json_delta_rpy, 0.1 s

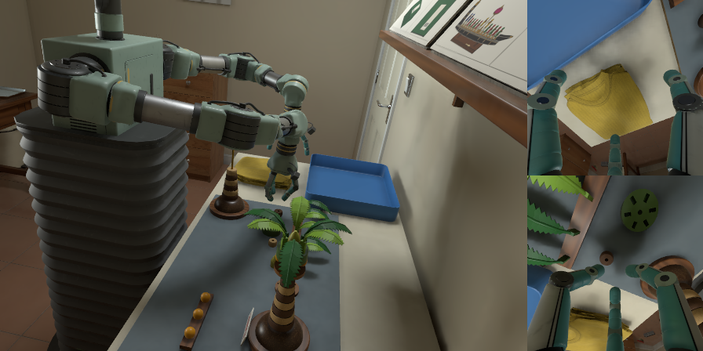R 480 134 85, -8 0 -100, -100 -1 8, 36, tips 0 -26 147, 22 13 147, -22 13 146. L 480 363 139, 0 0 -100, 0 -100 0, 142, tips 0 82 147, 71 -41 147, -71 -41 147. Base. Camera 571 -909 648, -12 89 -43, 98 18 10

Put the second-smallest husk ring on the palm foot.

{"right": {"position": {"x": 1.9, "y": 0.8, "z": -2.4}, "rotation": {"roll": 0.1, "pitch": -0.6, "yaw": 0.0}, "grip": 0.26}}
